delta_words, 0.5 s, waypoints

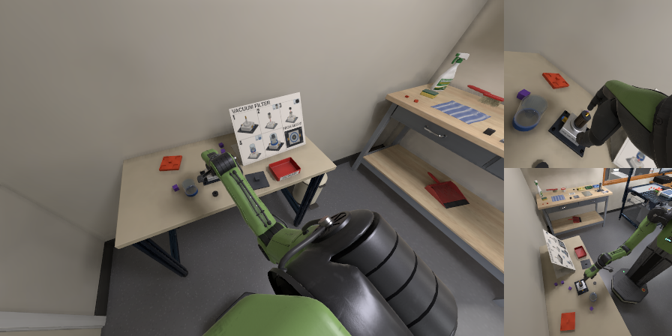R -186 565 508, -15 96 25, -49 -29 82, 33, tips 15 14 124, 14 80 125, 6 44 74, -10 40 66. Head -38 48. Camera 1544, 0 74 67, 100 0 0

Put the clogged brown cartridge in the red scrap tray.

R left 12 down 5 away 55 tipaway 4 cw 1 tipleft 2 close 1t500500500i500500500m500500500r500500500 E501500
